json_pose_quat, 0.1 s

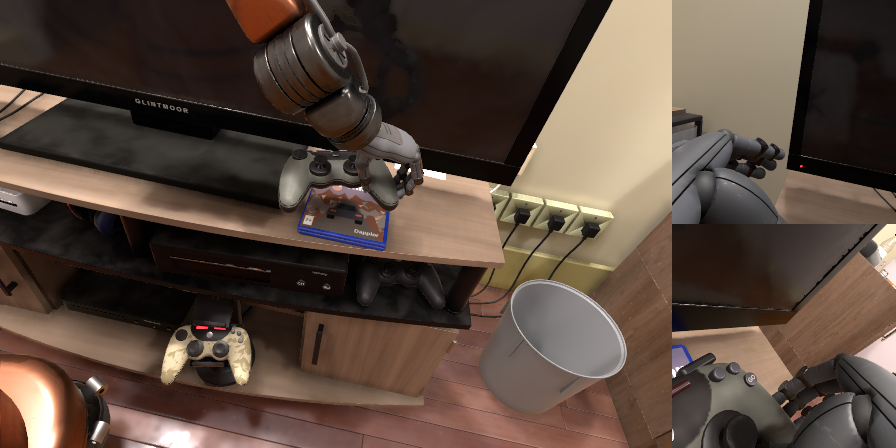R 16 -732 622, 10 -16 -98, -27 -95 13, 30, tips 11 16 104, 18 58 105, 3 58 105, -11 55 102. L 450 112 685, 13 -89 -44, -97 -1 -26, 81, tips 13 10 103, 18 -89 104, 3 -89 105, -11 -90 102. Camera -318 -450 934, 61 -40 -68, -44 -89 12
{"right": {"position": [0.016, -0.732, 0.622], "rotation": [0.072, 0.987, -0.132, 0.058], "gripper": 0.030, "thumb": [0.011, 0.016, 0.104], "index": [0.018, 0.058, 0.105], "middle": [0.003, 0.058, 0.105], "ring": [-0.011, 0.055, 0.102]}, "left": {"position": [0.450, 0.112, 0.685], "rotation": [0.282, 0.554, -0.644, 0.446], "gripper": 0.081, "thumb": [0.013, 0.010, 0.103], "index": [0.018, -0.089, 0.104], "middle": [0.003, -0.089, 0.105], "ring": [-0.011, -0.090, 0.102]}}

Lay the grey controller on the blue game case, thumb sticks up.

{"right": {"position": [0.027, -0.758, 0.620], "rotation": [0.064, 0.988, -0.131, 0.044], "gripper": 0.015, "thumb": [0.016, 0.052, 0.090], "index": [0.017, 0.039, 0.098], "middle": [0.004, 0.049, 0.102], "ring": [-0.011, 0.052, 0.101]}}
